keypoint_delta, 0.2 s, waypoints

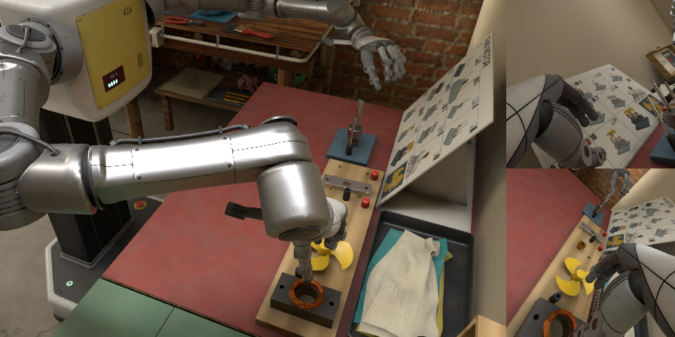R 103 563 475, 9 100 -4, 45 0 89, 64, tips 12 11 134, 26 91 135, 7 91 136, -11 43 71. L 343 557 1053, 19 69 -70, -33 72 61, 39, tips 14 -23 134, 25 -79 136, 7 -79 135, -11 -80 132. Base. Camera 677, 0 63 78, 100 -1 0

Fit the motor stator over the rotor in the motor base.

R492515478503499493498500505t500500500i500500500m500500500r500500500 L500500500t500500500m500500500 B500500500
